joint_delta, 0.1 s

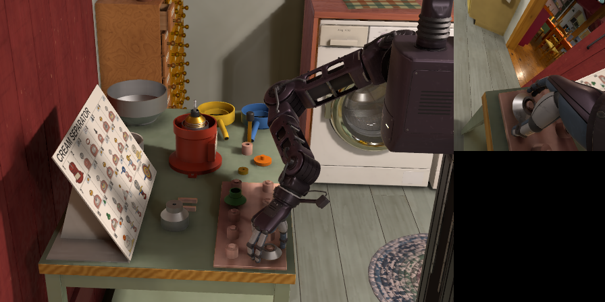R joints 62 14 -105 111 20 -66 74, 369 116 17, 1 1 -100, 76 65 1, 68, tips 12 -1 105, 20 79 106, 5 80 106, -8 34 55, -18 33 50. Torso joints 639. Base. Camera 418 1341 892, 4 -89 -45, -100 -5 2

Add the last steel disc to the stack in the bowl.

R500500500500500500500487t500504500i500491500m500490500r500500499l500500500 B500500500
